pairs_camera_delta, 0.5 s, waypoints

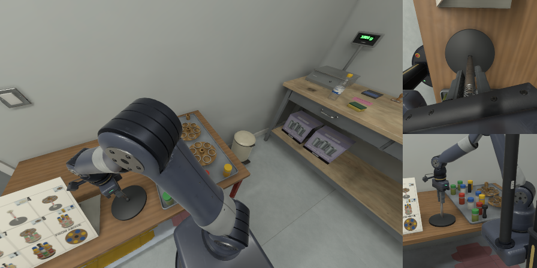R -352 243 568, 0 70 71, -69 -51 50, 23. Base. Camera 708, 0 -70 -71

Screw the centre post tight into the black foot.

position x=+0 y=+0 z=+0 rotation rx=+0.4 ry=-33.2 rz=-33.8 grip=-16
